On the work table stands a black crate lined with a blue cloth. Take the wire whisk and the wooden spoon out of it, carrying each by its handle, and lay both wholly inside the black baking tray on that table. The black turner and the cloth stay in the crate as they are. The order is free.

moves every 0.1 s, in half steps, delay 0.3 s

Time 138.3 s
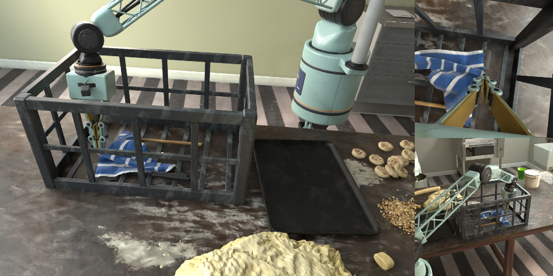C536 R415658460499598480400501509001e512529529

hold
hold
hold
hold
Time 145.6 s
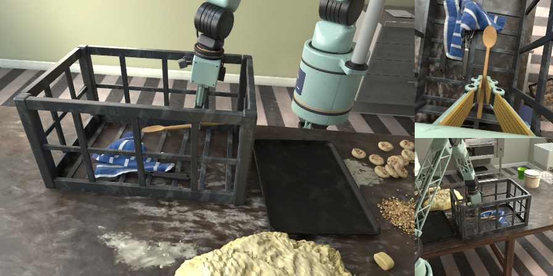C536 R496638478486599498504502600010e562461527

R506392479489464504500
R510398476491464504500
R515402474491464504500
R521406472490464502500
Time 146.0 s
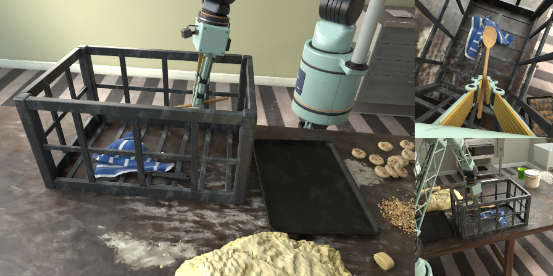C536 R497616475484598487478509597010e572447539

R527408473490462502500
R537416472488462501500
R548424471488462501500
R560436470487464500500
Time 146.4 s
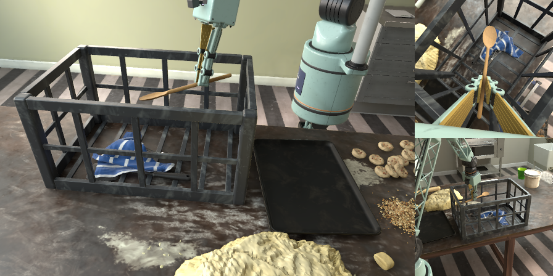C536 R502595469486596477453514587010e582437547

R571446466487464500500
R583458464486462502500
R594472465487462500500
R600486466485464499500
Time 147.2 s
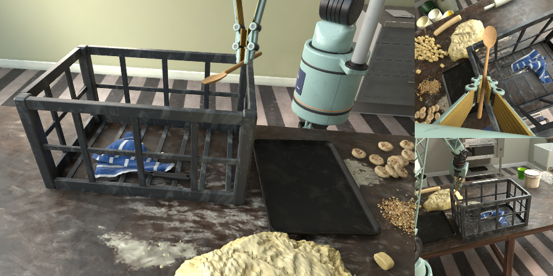C536 R534577456499590456415522548010e600426557

R591564479495474502500
R584576484498480504500
R578584488500482504500
R573588492502484505500
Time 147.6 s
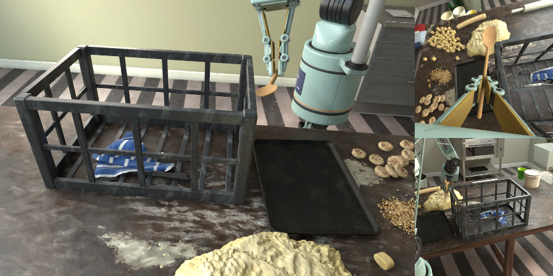C536 R554586450507587451406523527010e603427553

R568592494504484504500
R565594495506486505500
R562594498508486506500
R559596499508488506500
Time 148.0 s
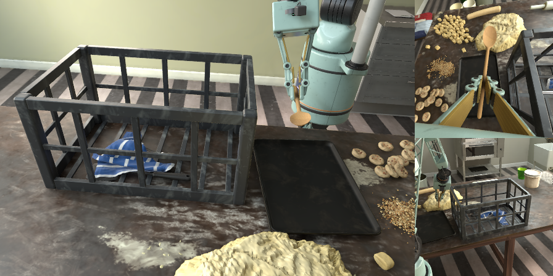C536 R570604448508588453403518516010e602432541

R555598497511488505500
R551598497511488505500
R550600499512488504500
R544602498510488503500
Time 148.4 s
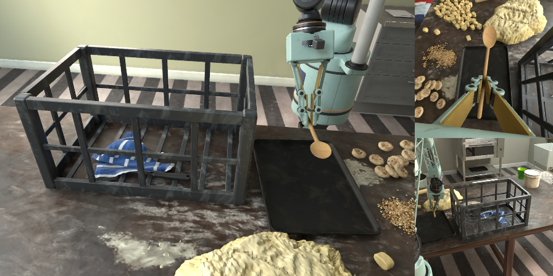C536 R582624447508591459401513508010e601441525

R537602498509488505500
R528598498507490504500
R518586500505494503500
R506564501
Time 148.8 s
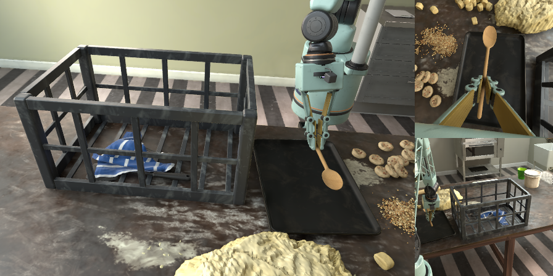C536 R592646446509594467400510500010e600454507

R500544500
R500530500
R500524500500500500518
R500514500
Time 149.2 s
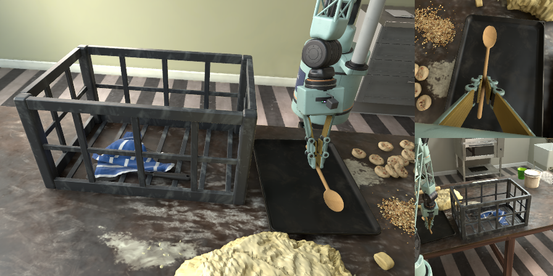C536 R594661446509595470400509498010e597465495

R498502499
hold
hold
hold
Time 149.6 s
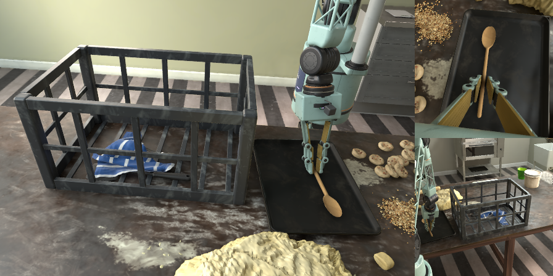C536 R594664446509595470400509497028e596468493

hold
R500476500500502500500
R498448499498502499500
R489418499497508496500
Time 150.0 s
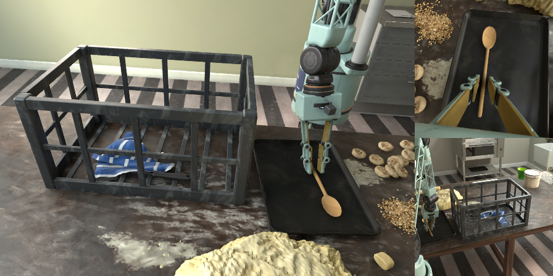C536 R594664446509595470400508498028e596468493

R477406497495514493512
R466398496493518492500
R459394497494522490500
R452394493494524490500
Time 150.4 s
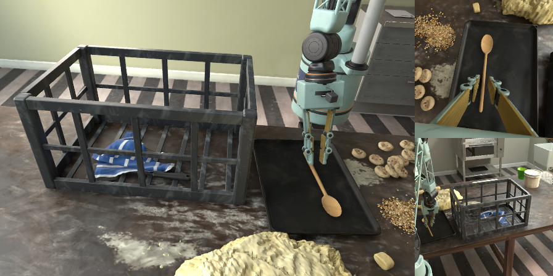C536 R591649446509594467401511503029e599456504

R447396493494522490500
R445398494494522490500
R443400493496522491500
R441400493496522489500
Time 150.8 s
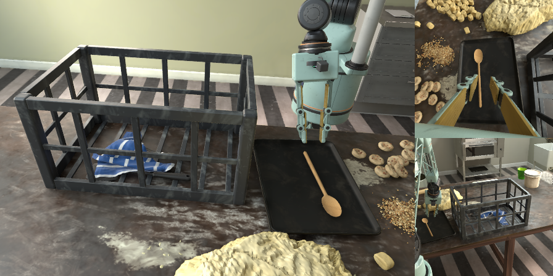C536 R582627445509592461403517518040e600443522

R438402493498522490500
R434402493498524490500
R433404495500524491500
R428410497502526492500
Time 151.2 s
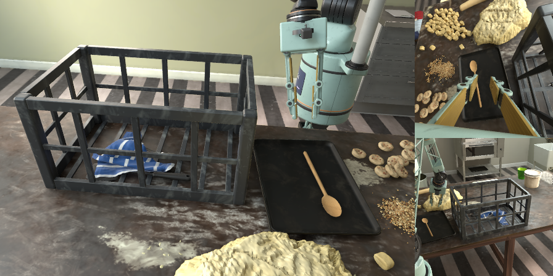C536 R570606444509590457409525533040e602434537

R420416498503526495500
R411428502504530497500
R403442505506534501500
R396466510507536504500
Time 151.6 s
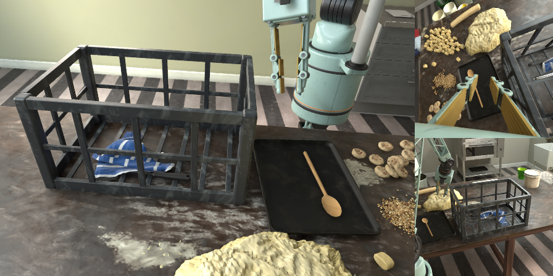C536 R555586443507590457418530549040e602429547

R391492512508538506500
R391522516510540507500
R394544518510540507500
R403566518509538509500
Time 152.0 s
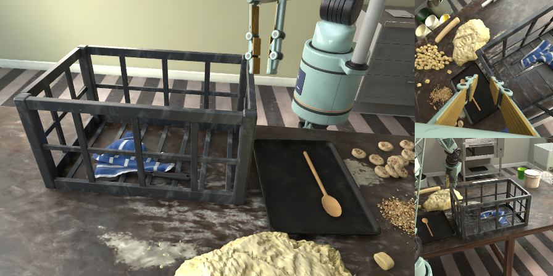C536 R533578446497592461433527570040e599429549

R412580518509534509500
R422590517509532509500
R428594517508532506500
R436598517508532506500
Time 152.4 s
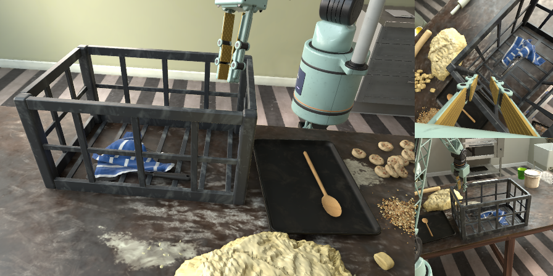C536 R513590450485594470453520586040e589436542

R440602517508530506500
R445606515511530505500
R447606516511530505500
R453610514510528507500
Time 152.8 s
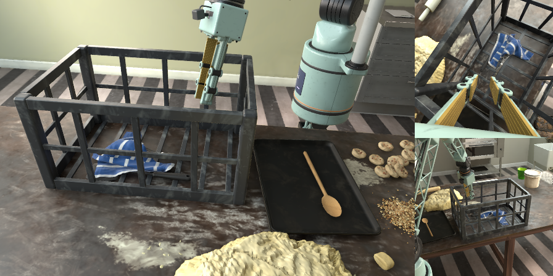C536 R499609453478595480473514595040e577447532

R460612513510528507500
R470610510512528508500
R479606510511528510500
R488584505509522509500
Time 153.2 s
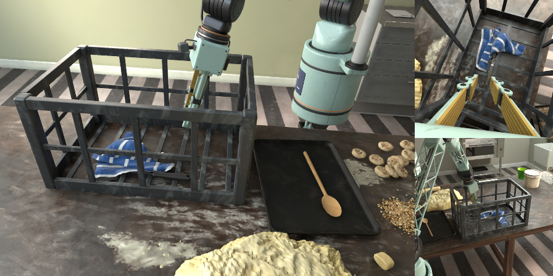C536 R488631456473596492493507600040e566462520

R496558504505514507500
R499530502
R502512501501502503500
hold
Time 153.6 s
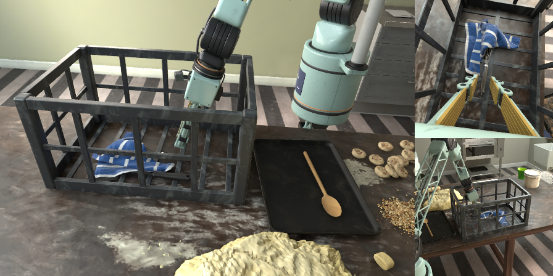C536 R485648458469595502509500600040e561475510

hold
hold
hold
R503524499
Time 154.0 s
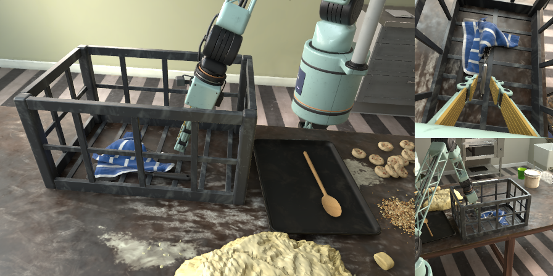C536 R485650458467595503510500599040e561476509

R505546498
R505556498
R504546500
R502538501
R500534500
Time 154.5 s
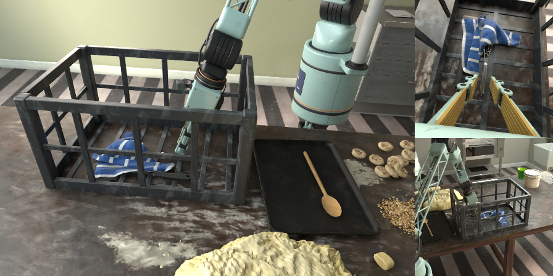C536 R486656458468595503510500599040e559481506

R500518500
hold
hold
R500502500500500500460
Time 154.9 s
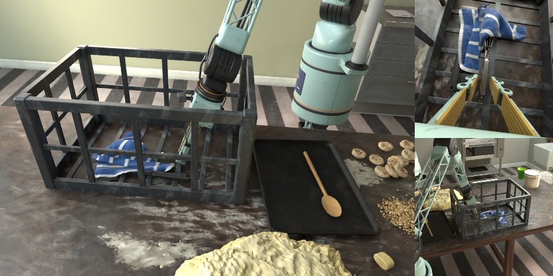C536 R486664458468595503510500599040e557485504

hold
hold
hold
hold
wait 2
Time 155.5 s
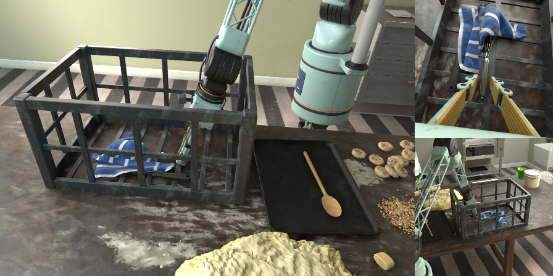C536 R486664458468595503510500599040e557485504

hold
hold
hold
hold
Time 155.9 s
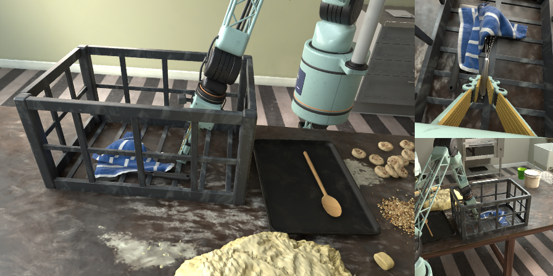C536 R486664458468595503510500599020e557485504

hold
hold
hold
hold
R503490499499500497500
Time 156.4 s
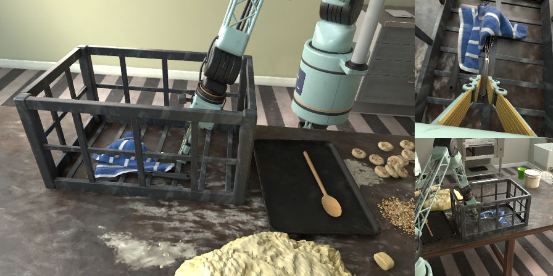C536 R486664458468595503510500599019e557485504

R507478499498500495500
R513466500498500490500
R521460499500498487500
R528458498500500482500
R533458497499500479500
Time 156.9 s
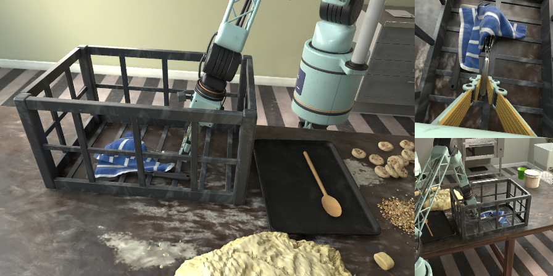C536 R488660458471596502510501599019e558482506

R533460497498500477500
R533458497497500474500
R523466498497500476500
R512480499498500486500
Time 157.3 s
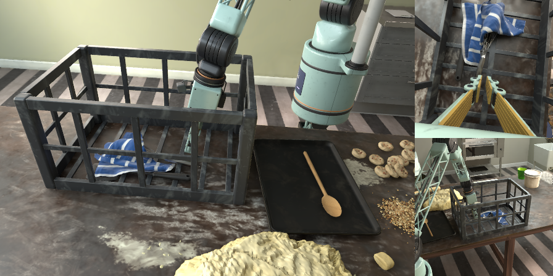C536 R494651457483599502510500600001e560476510

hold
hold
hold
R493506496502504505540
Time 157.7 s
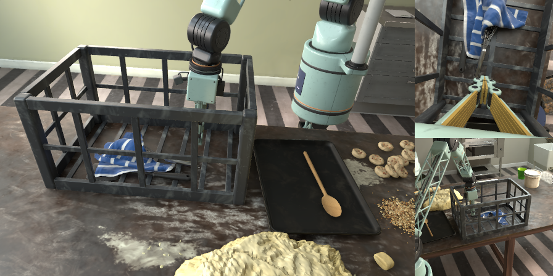C536 R497647457493600501509500600000e559475513

R484514492503506513500
R473522486503510517500
R468524484503512521500
R469526482504512522500
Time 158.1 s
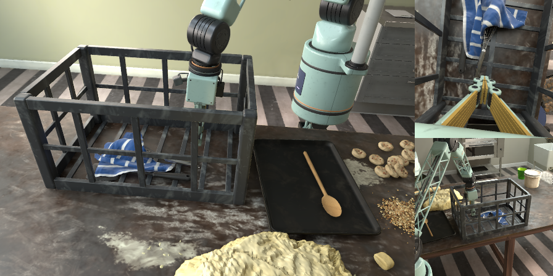C536 R496648456490599502512499599000e559476511

R472522484504512522500
R478516486502508519500
R487510491500506513500
R495506497
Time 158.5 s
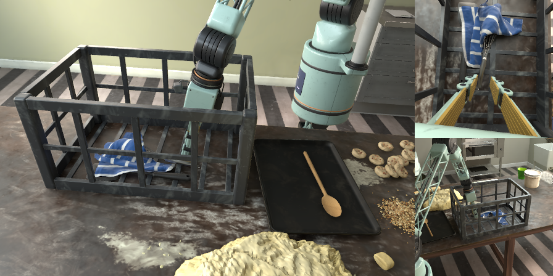C536 R489653453477597506521499598040e560481505

R498502499
hold
hold
R500516500500500500495
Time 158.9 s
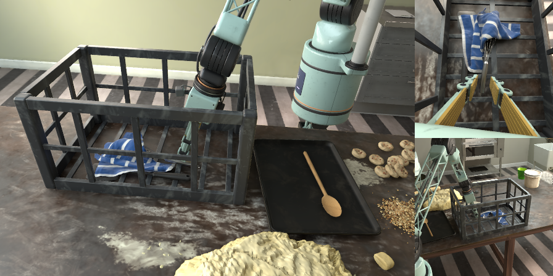C536 R488655452472596507524500597040e561483503

R500532500500502500500
R499538497
R499532497500502500500
R500528500
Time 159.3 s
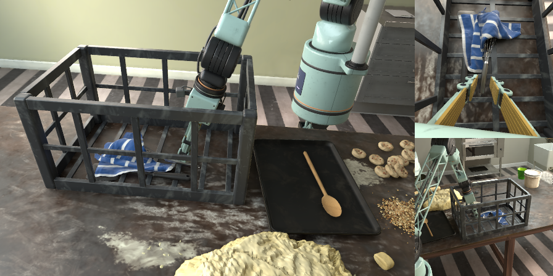C536 R488658452472596507524500597038e560485502

R500526500
R500512500
hold
hold
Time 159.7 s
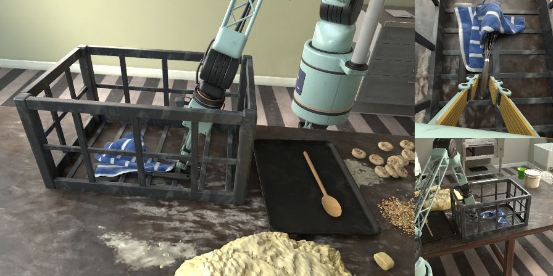C536 R487664451472596507525500597035e558489500

R502500501500500500465
hold
R500500500
hold
hold
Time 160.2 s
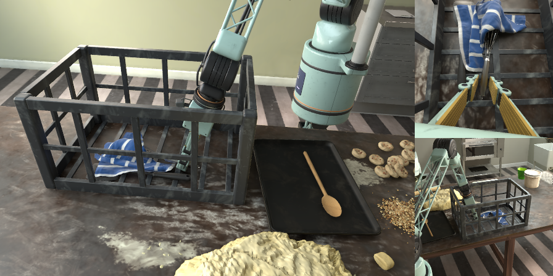C536 R488665451472596507525500597032e558490500

hold
hold
hold
R505486498499500497500
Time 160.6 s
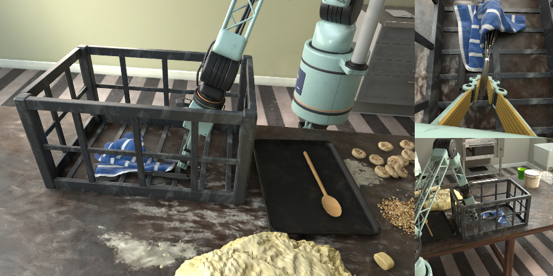C536 R488664451472596507525500597019e558490500

R511470496497500492500
R520456497496500487500
R528452494496500482500
R533450492496500478500
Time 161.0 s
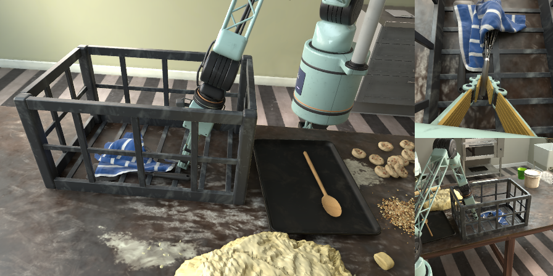C536 R488663451473596507525500597019e558488501

R534450490495500475500
R530450490494500472500
R527448491493500470500
R520444492490500466500
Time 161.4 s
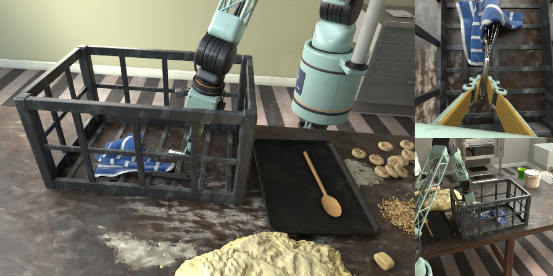C536 R494653450485599504525500597019e559481506

R516440495489500465500
R511442496489500465500
R508444497491500464500
R504450497492500467500
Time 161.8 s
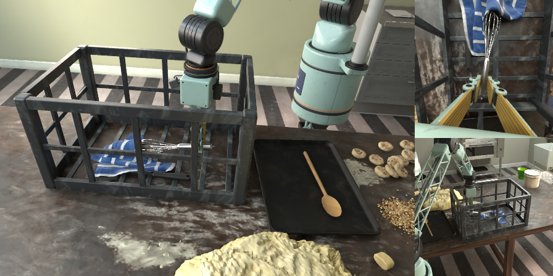C536 R499642448506600499525500597019e555478512

R502458496492500471500
R503468499493500478500
R502478501495500484500
R500488500
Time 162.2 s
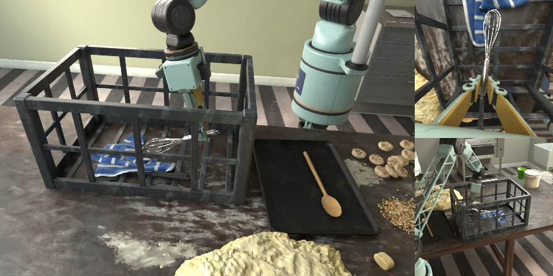C536 R501631448529596493525499597019e548481517

hold
hold
R500500500500500500500
hold
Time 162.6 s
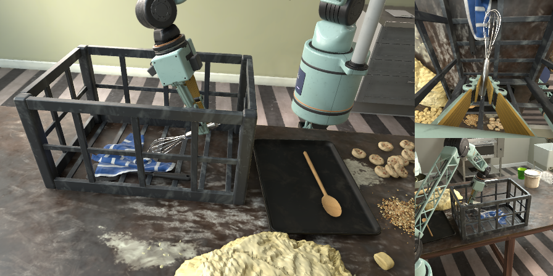C536 R501627448538592490525500597019e545483519

R500496500
R500476500
R501450503498498504500
R505424507494492512500
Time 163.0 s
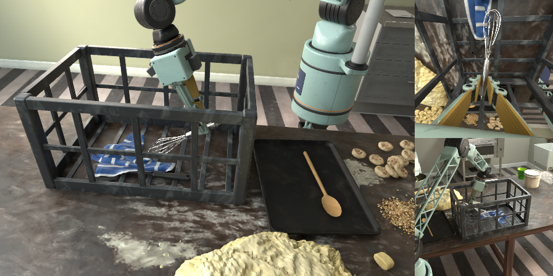C536 R501627448538592490525500597019e545483519

R508410511488488519500
R512408515484484523500
R515416519483480525500
R520424522483478525500
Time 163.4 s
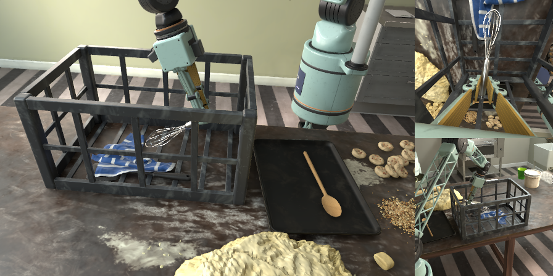C536 R502613449532594487520507598019e552471524

R523426521483478525500
R527428523483476525500
R531432523484476523500
R537438521485476521500
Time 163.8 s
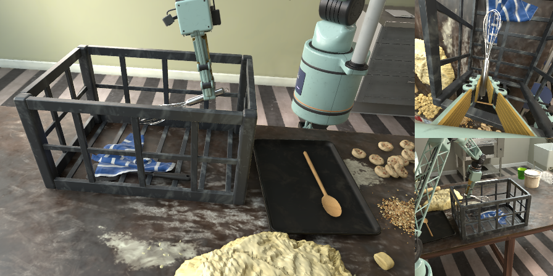C536 R506597453516596477502523597019e568451536

R543444517485474521500
R548452515485472521500
R553458511486472520500
R555468506487470516500
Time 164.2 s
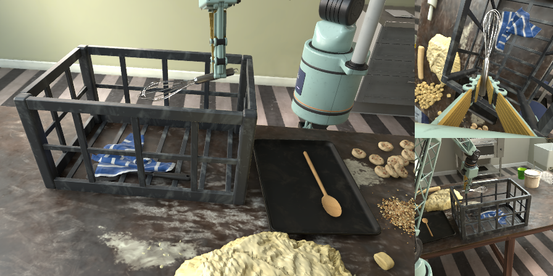C536 R513584457504594466480534592019e583436549

R557474502488468514500
R557484498489466512500
R559490494487464512500
R559500490488464510500
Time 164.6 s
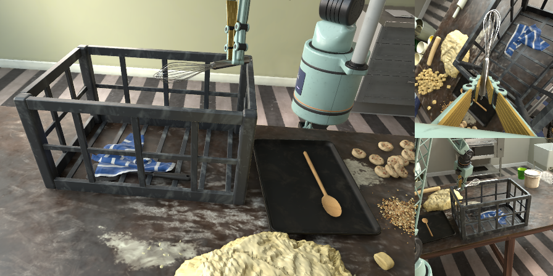C536 R525577459499590457455538581019e595428557

R562506489491464509500
R561512486491464509500
R561518486490464511500
R564528490490464511500
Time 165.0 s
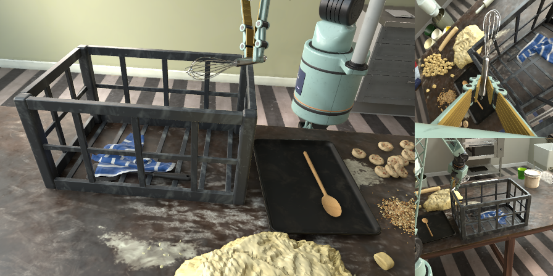C536 R538576457503587450433539564019e600425560

R565536491492464512500
R564552492495464513500
R564568497498466517500
R558586500503470517500
